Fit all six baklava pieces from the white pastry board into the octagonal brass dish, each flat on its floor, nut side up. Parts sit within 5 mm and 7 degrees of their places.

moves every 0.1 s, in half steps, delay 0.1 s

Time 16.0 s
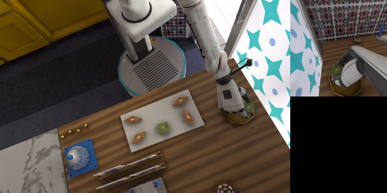C568 R577741310560579492485502401026t521534677i522601678m509563596r486559585l470558577e498610394

R498504502t500505499i500495499
hold
hold
hold
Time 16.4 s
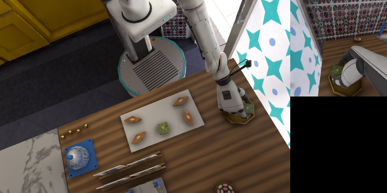C568 R577743310560579492485502401026t521534677i521600678m509563596r486559585l470558577e498610394

R500502500500502500500t500502500i500498500
R504506499500504500500t500499500i500501500
hold
R500500500t500498500i500502500
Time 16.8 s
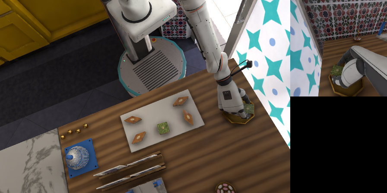C568 R578744310560579491483502401027t521534677i521601678m509563596r486559585l470558577e499611394

Rt500498500i500502500
Rt500497500i500503500
Rt500491500i500508500m500500503r500500503l500499502
Rt501489500i500509500m500499506l501498504
Rt501492500i500506500m500499507r500501504l501498504
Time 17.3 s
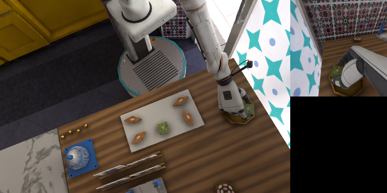C568 R578744310560579491483502401034t520529677i521606678m509563596r486559586l469557578e499611394

Rm500500506r500500503l501499504
R498496502t500503500i500497500m500500504r500498505l500500504
R492478501t500508499i500495499m500500501l500500502
R482458501t500503500i500498500m500500501l500500501
